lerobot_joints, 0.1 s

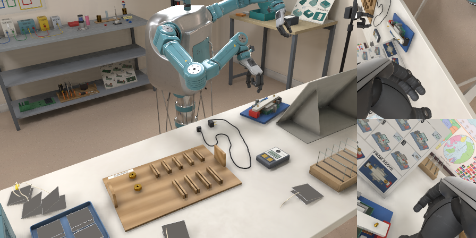R joints 68 36 -62 118 36 -115 89, 480 -190 162, 1 -1 -100, 86 -51 1, 31, tips 15 14 124, 15 77 125, 7 44 74. L joints 122 75 -105 107 102 -63 -78, 496 368 271, 62 29 -73, 0 93 36, 22, tips 15 -28 124, 24 -65 125, 7 -66 125. Torso joints 389. Base. Camera 872 -1502 785, -46 74 -50, 87 50 -6
{"right_j1.pos": 68.2, "right_j2.pos": 35.5, "right_j3.pos": -61.9, "right_j4.pos": 117.9, "right_j5.pos": 36.1, "right_j6.pos": -115.3, "right_j7.pos": 89.5, "right_grip.pos": 32, "right_thumb_x.pos": 15.1, "right_thumb_y.pos": 14.5, "right_thumb_z.pos": 124.2, "right_index_x.pos": 14.9, "right_index_y.pos": 77.1, "right_index_z.pos": 125.3, "right_middle_x.pos": 6.5, "right_middle_y.pos": 44.1, "right_middle_z.pos": 74.4, "left_j1.pos": 122.1, "left_j2.pos": 75.4, "left_j3.pos": -105.3, "left_j4.pos": 106.9, "left_j5.pos": 101.9, "left_j6.pos": -63.1, "left_j7.pos": -78.1, "left_grip.pos": 23, "left_thumb_x.pos": 15.2, "left_thumb_y.pos": -28.5, "left_thumb_z.pos": 124.3, "left_index_x.pos": 23.9, "left_index_y.pos": -65.5, "left_index_z.pos": 125.4, "left_middle_x.pos": 6.8, "left_middle_y.pos": -65.5, "left_middle_z.pos": 125.2, "t1.pos": 388.9, "forward.pos": 0.0, "left.pos": 0.0, "turn_left.pos": 0.0}

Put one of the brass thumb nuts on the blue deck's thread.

{"right_j1.pos": 70.3, "right_j2.pos": 45.3, "right_j3.pos": -64.0, "right_j4.pos": 123.1, "right_j5.pos": 41.9, "right_j6.pos": -115.2, "right_j7.pos": 95.8, "right_grip.pos": 26, "right_thumb_x.pos": 15.1, "right_thumb_y.pos": 16.3, "right_thumb_z.pos": 124.2, "right_index_x.pos": 15.4, "right_index_y.pos": 72.0, "right_index_z.pos": 124.8, "right_middle_x.pos": 6.5, "right_middle_y.pos": 43.0, "right_middle_z.pos": 73.8, "left_j1.pos": 122.2, "left_j2.pos": 75.4, "left_j3.pos": -105.3, "left_j4.pos": 106.9, "left_j5.pos": 101.9, "left_j6.pos": -63.1, "left_j7.pos": -78.0, "left_grip.pos": 23, "left_thumb_x.pos": 15.4, "left_thumb_y.pos": -28.8, "left_thumb_z.pos": 124.4, "left_index_x.pos": 23.6, "left_index_y.pos": -64.9, "left_index_z.pos": 125.4, "left_middle_x.pos": 6.8, "left_middle_y.pos": -65.0, "left_middle_z.pos": 125.1, "t1.pos": 388.7, "forward.pos": 0.0, "left.pos": -0.2, "turn_left.pos": 0.0}
